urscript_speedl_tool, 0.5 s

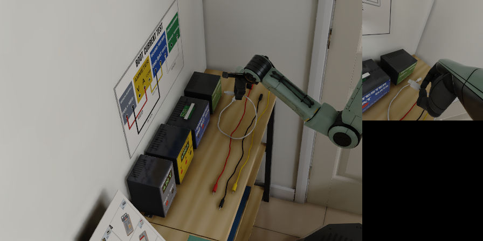R 103 1251 1407, -21 98 1, 7 1 100, 0, tips 22 46 129, 25 63 131, 8 54 76, -13 52 67. Base. Camera 1389, -6 70 72, 100 8 0

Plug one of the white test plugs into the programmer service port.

speedl(in_tool([-0.043, 0.114, 0.082, -0.05, 0.02, 0.27]), a=5)
rq_move(254)
set_thumb([0.000, 0.000, 0.000])
set_index([0.000, 0.000, 0.000])
set_middle([0.000, 0.000, 0.000])
set_ring([0.000, 0.000, 0.000])
set_base([0.000, 0.000, 0.000])
